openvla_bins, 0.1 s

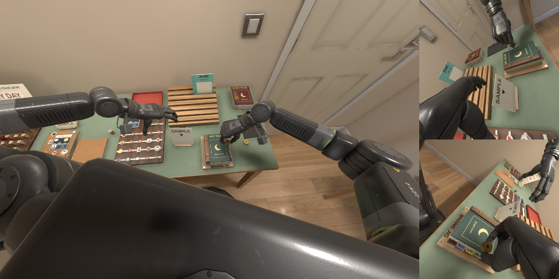R 85 10 649, 0 47 88, -100 5 -2, 9, tips 15 31 124, 15 64 125, 7 44 63, -10 43 55, -22 42 51. L -207 -53 602, 0 47 88, -87 44 -24, 96, tips 15 23 117, 21 -117 118, 4 -118 119, -13 -118 115, -28 -115 94. Base. Head 17 62. Camera 669, 0 -47 -88

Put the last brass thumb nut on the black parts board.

139 126 137 127 142 153 0 128 128 128 128 128 128 128 128 128 128 128 128 128 128 128 128 128 128 128 128 128 255 128 128 128 128 128 128 128 128 128 128 128 128 128 128 128 128 128 128 128 128
